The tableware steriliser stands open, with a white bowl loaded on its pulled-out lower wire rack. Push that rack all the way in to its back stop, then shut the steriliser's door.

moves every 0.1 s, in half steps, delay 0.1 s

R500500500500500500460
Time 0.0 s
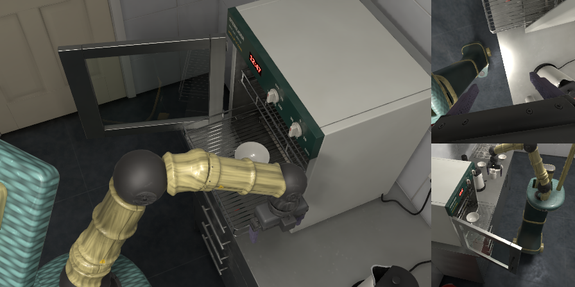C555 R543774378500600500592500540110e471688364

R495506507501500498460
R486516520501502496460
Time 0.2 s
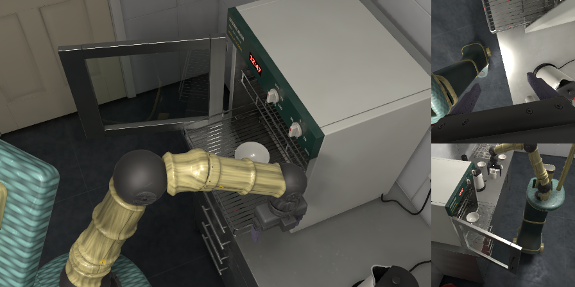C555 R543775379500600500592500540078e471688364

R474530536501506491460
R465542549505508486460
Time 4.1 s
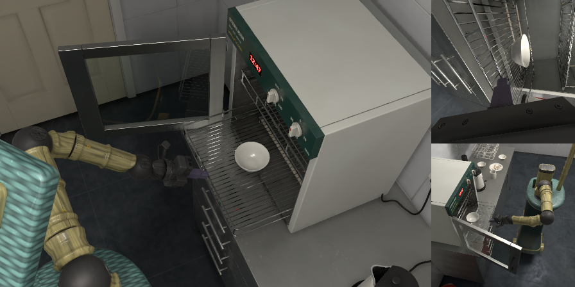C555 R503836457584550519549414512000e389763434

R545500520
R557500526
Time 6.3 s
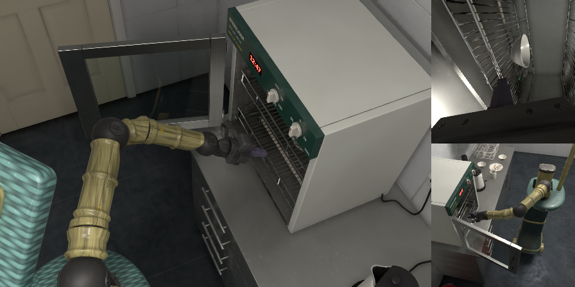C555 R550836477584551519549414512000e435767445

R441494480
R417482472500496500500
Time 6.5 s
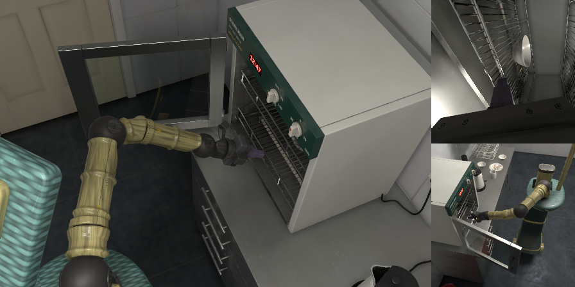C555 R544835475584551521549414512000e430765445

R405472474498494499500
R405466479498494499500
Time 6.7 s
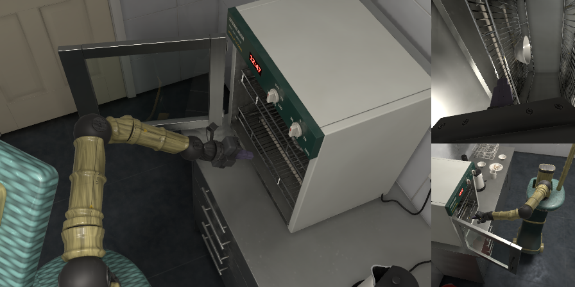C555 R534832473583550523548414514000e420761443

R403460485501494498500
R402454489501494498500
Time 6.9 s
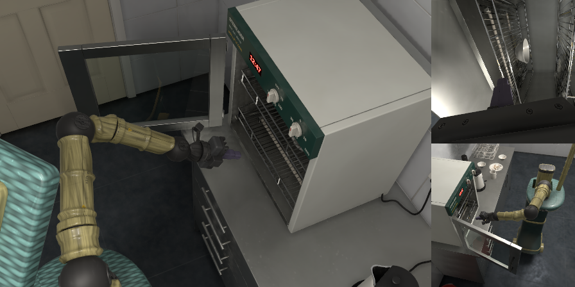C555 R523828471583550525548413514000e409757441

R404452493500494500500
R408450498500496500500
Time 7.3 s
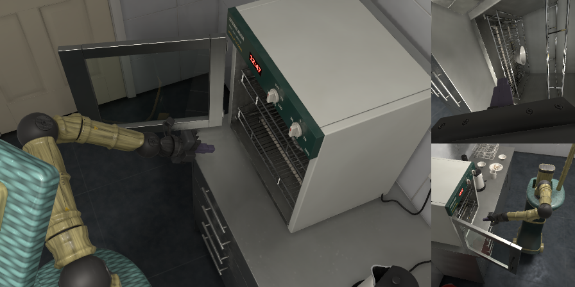C555 R502817471582550529547413516000e390747431

R405450506500494500500
R407450507500496500500
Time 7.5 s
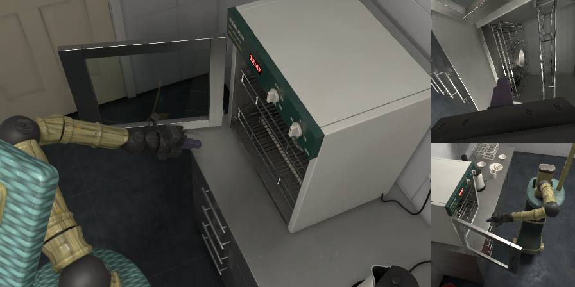C555 R491811472581550531546413517000e381743425

R407450510498496499500
R406452511500494497500
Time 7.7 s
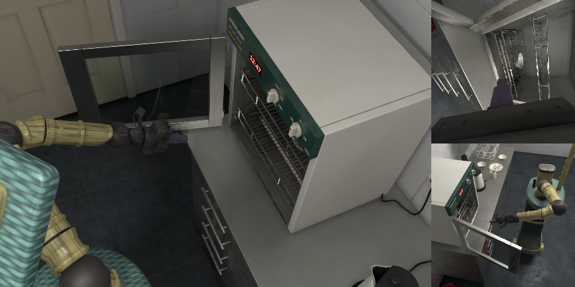C555 R480806473581550532546413518000e373741417

R405454513501494498500
R405456513500496500500
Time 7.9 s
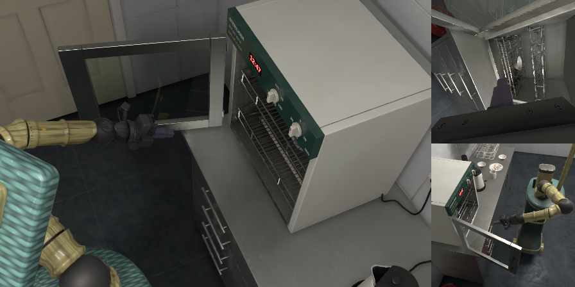C555 R470801475580549534545413519000e366739410

R406458514500496500500
R404458518501494498500
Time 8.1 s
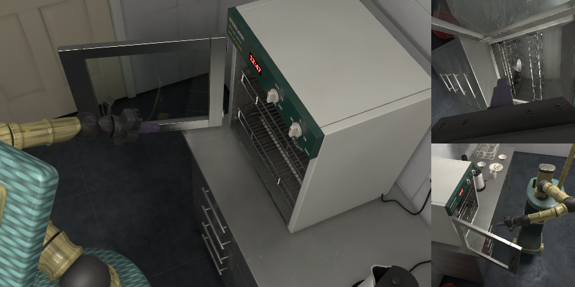C555 R459796476580549536545413520000e361738403

R401460518501494498500
R401462518500496500500
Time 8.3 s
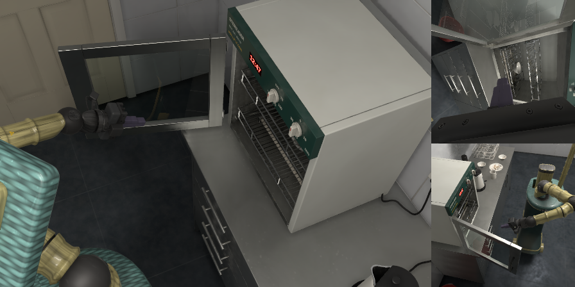C555 R448791479579548538544413521000e356738397

R403462522500496500500
R405464523501494498500
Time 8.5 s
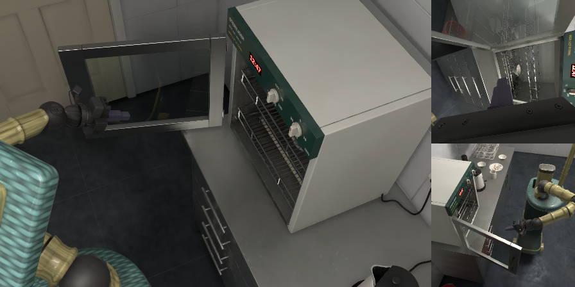C555 R437787481578549539544413521000e353738392

R401466525501494498500
R403468526501494498500
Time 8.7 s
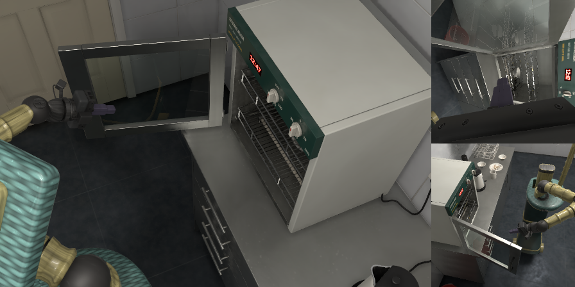C555 R426783484578548541542412522000e351739388

R402468531501494498500
R404470535501494498500e490520497
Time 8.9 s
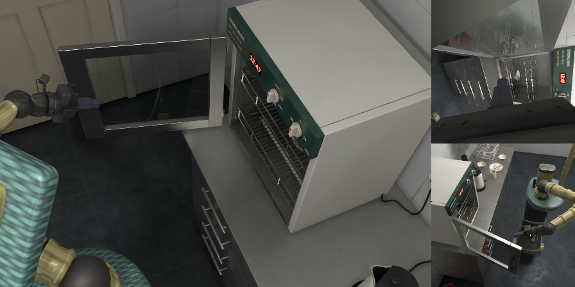C555 R415780487577547543541412523000e350740387

R404472538501494498500
R405474543501494498500
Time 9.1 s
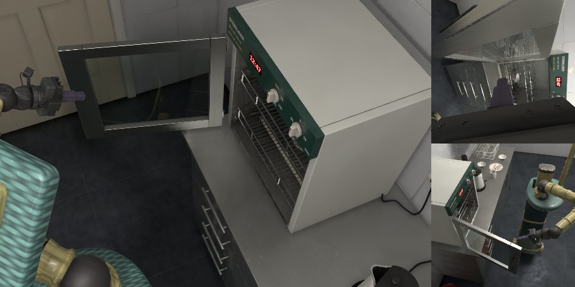C555 R404777491576546545540411523000e349743387

R410474551502492497500
R417478558502492497500
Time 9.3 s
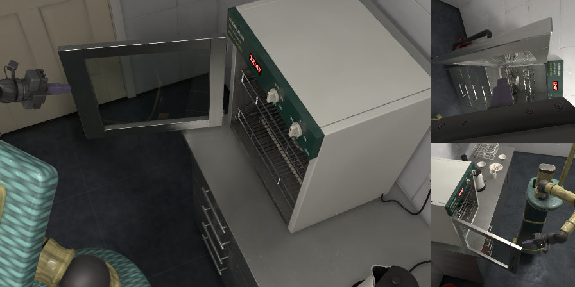C555 R394774497576545547538411524000e350745391

R431480569502490497500
R450484580502490497500
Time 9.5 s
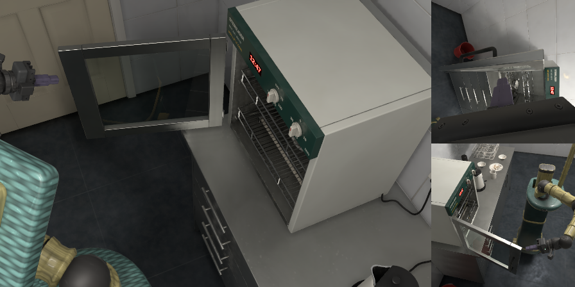C555 R386772504575544550536410524000e353747397

R482488580503490495500
R510492579503490495500
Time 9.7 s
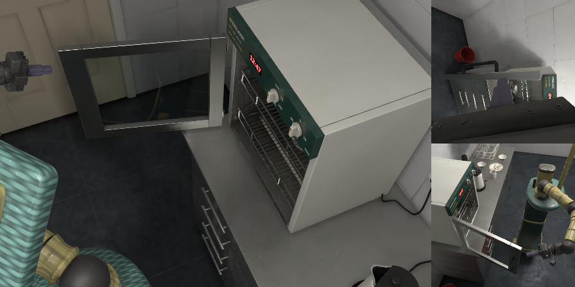C555 R383770513574542553534409525000e358750406

R533492568505490496500
R544494556505490496500
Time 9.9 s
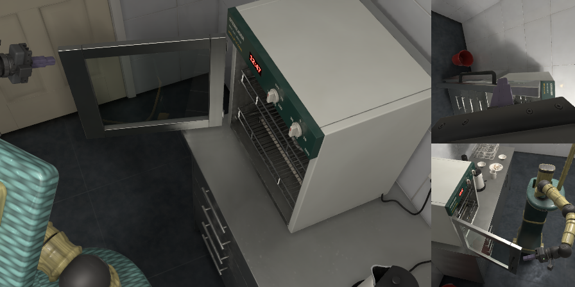C555 R387770521573540556532408524000e362751412

R540498541502492497500
R530500526501494498500
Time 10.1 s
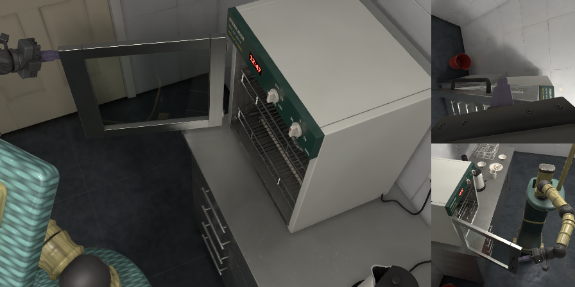C555 R391769526572538558530408524000e365752414

R517498514
hold
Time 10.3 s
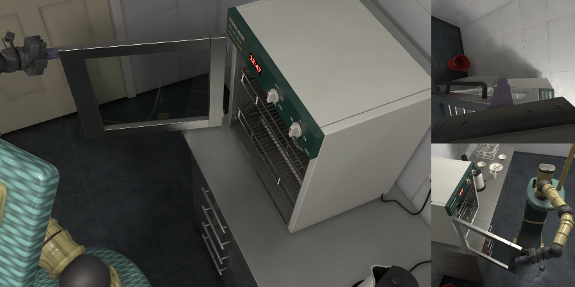C555 R393769528571538559529408525000e366751415

hold
hold
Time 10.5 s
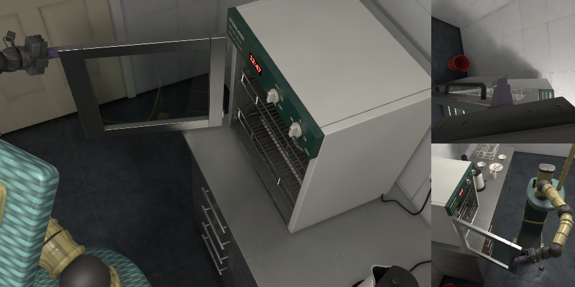C555 R393769527571538559529408525000e366751415

R508500489500502500500e489504492
R518498478500506500500
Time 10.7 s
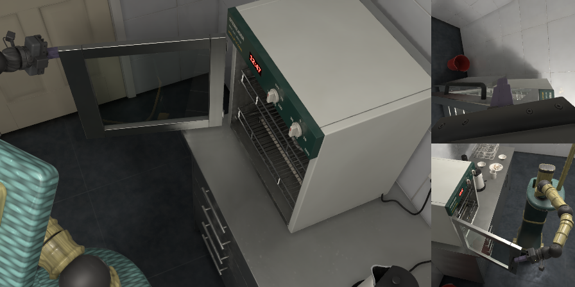C555 R394769527571538559529408525000e365752414

R517496473501506498500
R515496472500506500500
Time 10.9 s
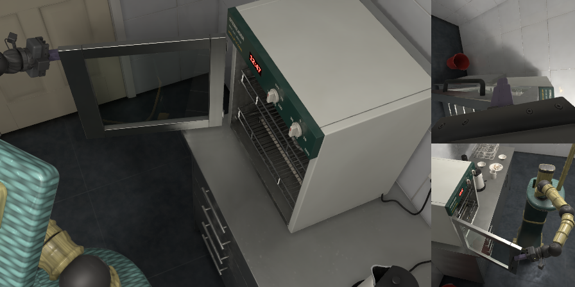C555 R396769524573538557529407523000e363751412

R513498468500506500500
R513498465500508500500
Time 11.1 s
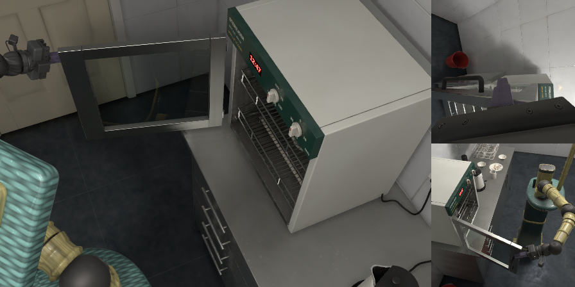C555 R397769520574538556530407523000e360750409

R512498459500510500500
R514498453500514500500
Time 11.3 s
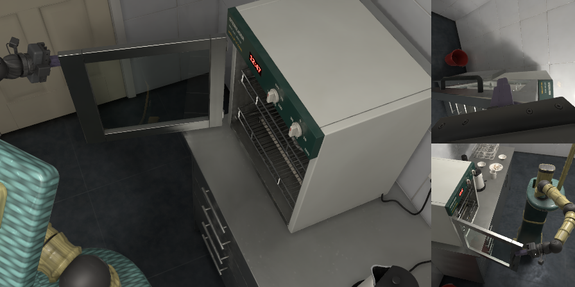C555 R398769516576538553531407522000e358749406

R515500444499518502500
R518500437499520502500
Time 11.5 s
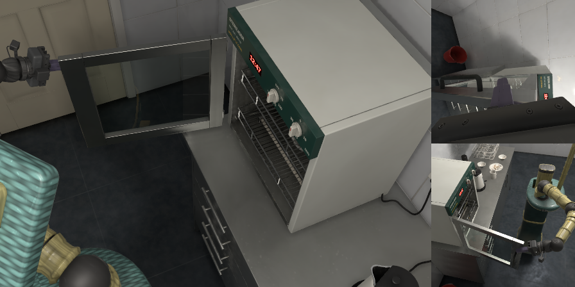C555 R400769510579538548533408520000e356748403

R522500427500522500500
R528500417500524500500
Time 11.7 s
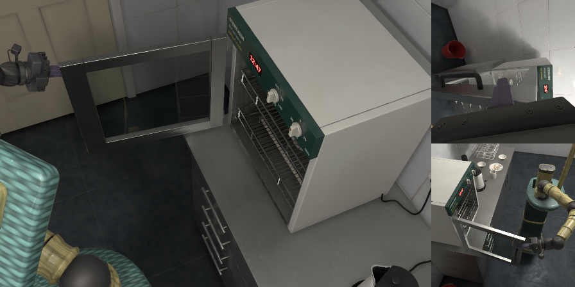C555 R402769502583538541534408517000e354748399

R535498407499528502500e475496455
R544498401499530502500e477498457
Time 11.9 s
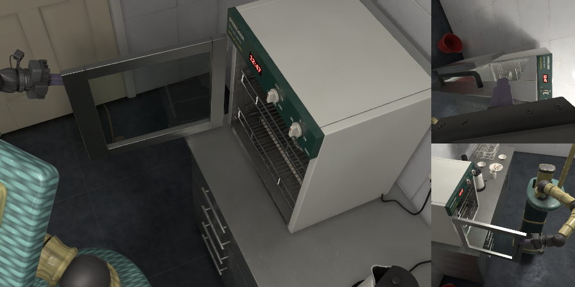C555 R406769492586539533536408514000e351747394

R551500401499532502500
R555500402499532502500
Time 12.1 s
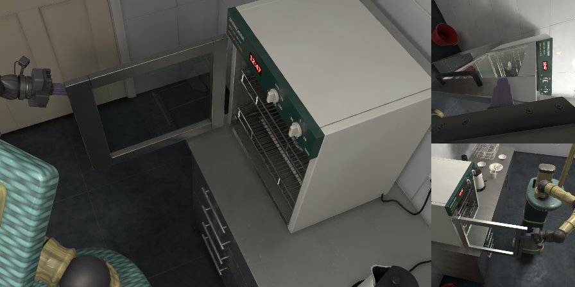C555 R411769481589540522538408510000e349746389

R559500404500532500500
R562498406500530500500
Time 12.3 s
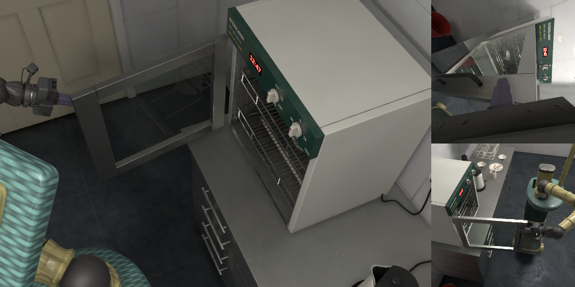C555 R417769470591540512540408505000e347745386

R565498412500528500500e494496481
R569500417500524500500e495500487
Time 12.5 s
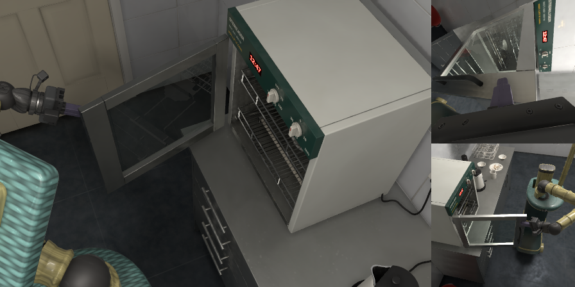C555 R424769460592540502540408500000e347744383

R576500421500522500500
R579498424500522500500
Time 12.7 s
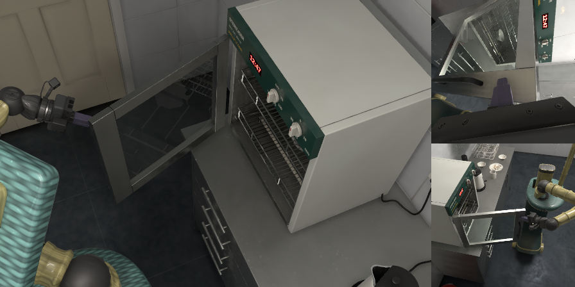C555 R432769451591540495540408497000e346744382

R581498428498520499500
R584500434498518499500
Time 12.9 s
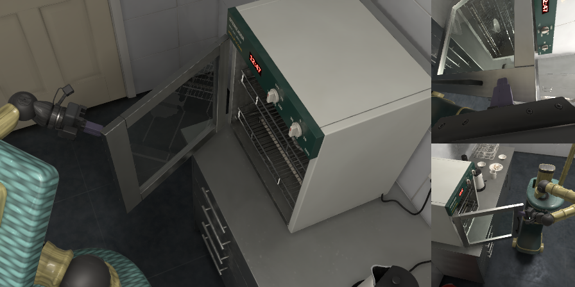C555 R441769443591540487539408494000e347742382

R586500438500516500500
R588500442500514500500e516490529
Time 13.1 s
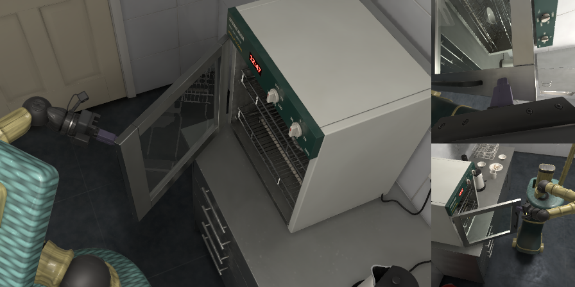C555 R450769436590540482539408492000e349740385

R592500447500510500500e520492537
R592498453498508499500e527486541
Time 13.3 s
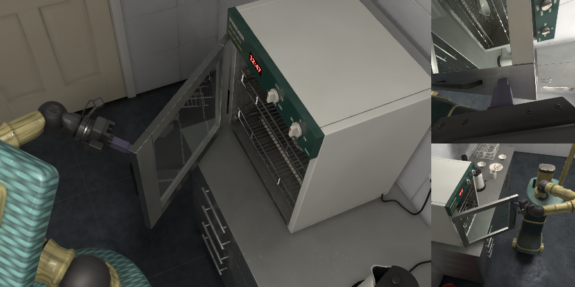C555 R460769430589540478539408490000e351739388

R593498459498508499500
R598500462501506498500
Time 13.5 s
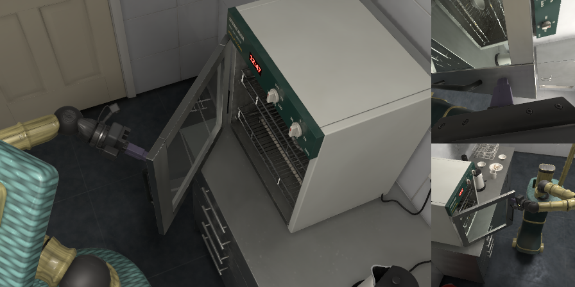C555 R471769425588539475538408490000e355737394

R599500468501504498500
R600498473
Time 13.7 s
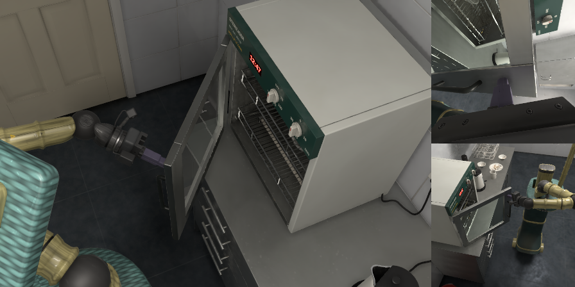C555 R482769421588539474537408488000e361735400

R601498479500498497500
R602500482500496497500
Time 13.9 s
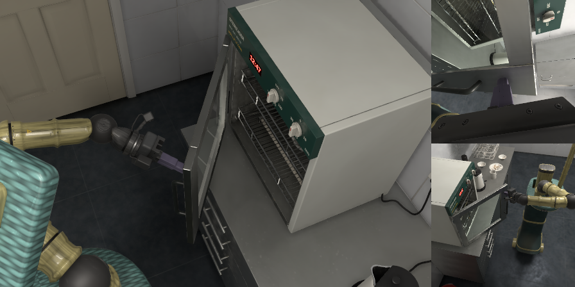C555 R493769418588539474537408489000e368732407

R599500489500494497500
R595500494500492497500
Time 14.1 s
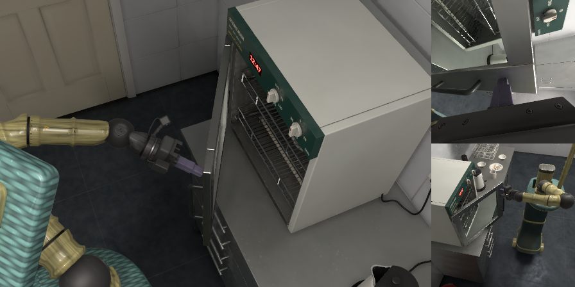C555 R504769416589538475536407490000e376730414

R589498499500490497500
R585498504500488497500
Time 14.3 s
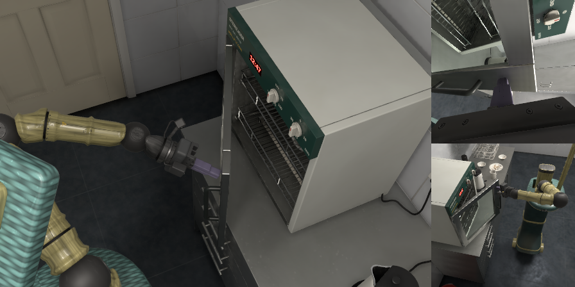C555 R514769415590537478536407491000e385728419

R581500506500488497500
R575500509501488498500
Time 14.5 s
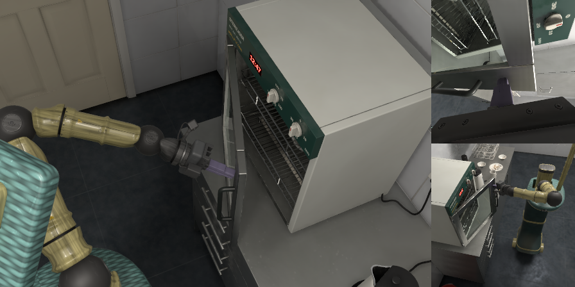C555 R523769415591536481535407493000e394727423

R570498513501486498500
R567498513500486497500
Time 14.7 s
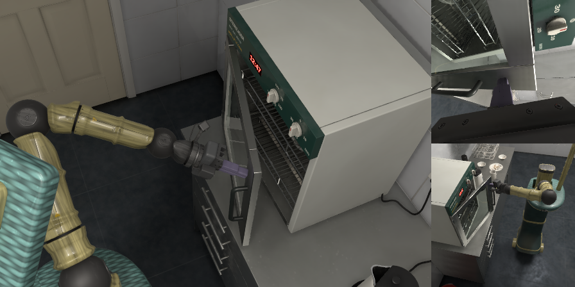C555 R531769417592535486535406494000e402725425

R562500513498486499500
R557500513500486500500
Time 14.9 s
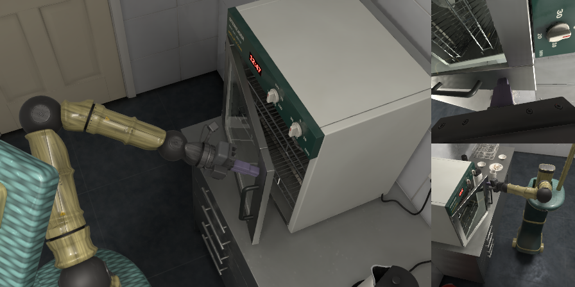C555 R538769418593535491535406497000e409723427

R551498512501488498500
R543498511501488498500
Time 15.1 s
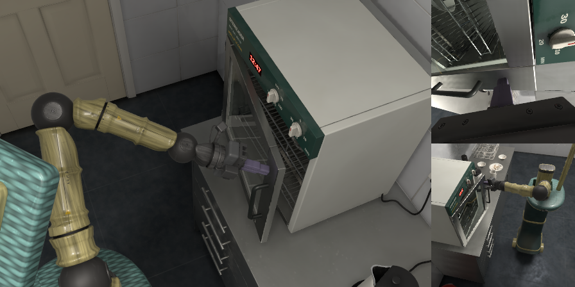C555 R544769419594534495534406498000e415722428

R540500513500488497500
R535500513500490497500
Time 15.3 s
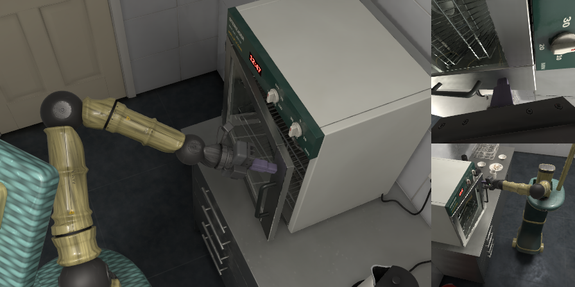C555 R549769420594534499534406500000e420722428

R532500510501492498500
R527498510500492500500
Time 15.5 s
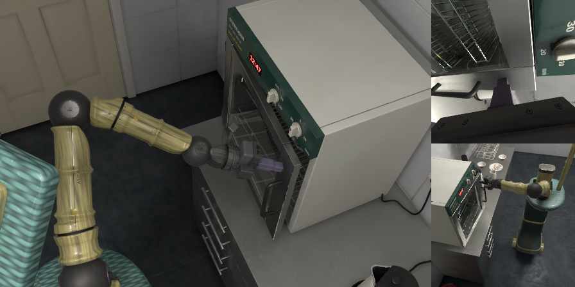C555 R553769422594533502533406501000e424721428

R526498509500490500500
R526500509501492498500
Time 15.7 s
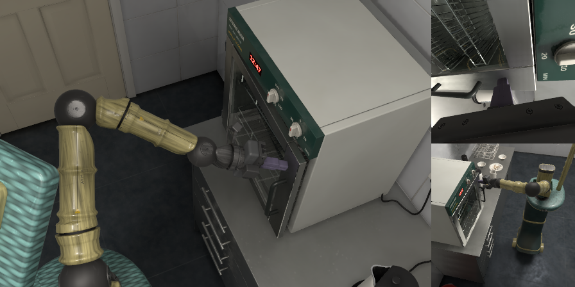C555 R556769423594533505533406502000e427720428

R523500509501492498500
R520500510500492500500
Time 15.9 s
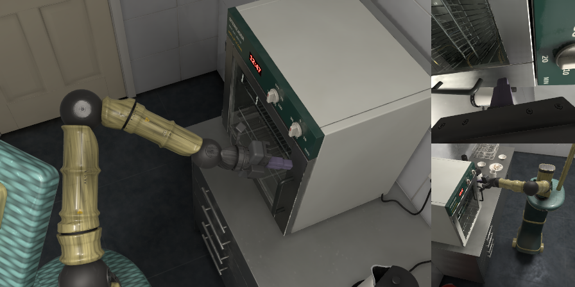C555 R558769424594532508532405503000e430720428

R518498506500494500500
R515500506500494500500
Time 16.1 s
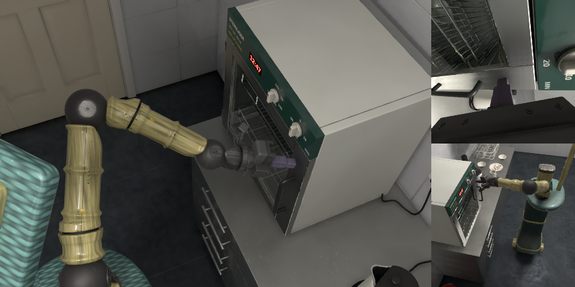C555 R560769424594532510532405504000e433720428

R509500504
hold
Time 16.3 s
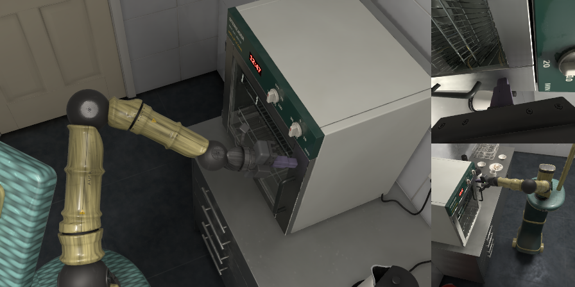C555 R560769424594532512532405504000e434719427

hold
R482500502
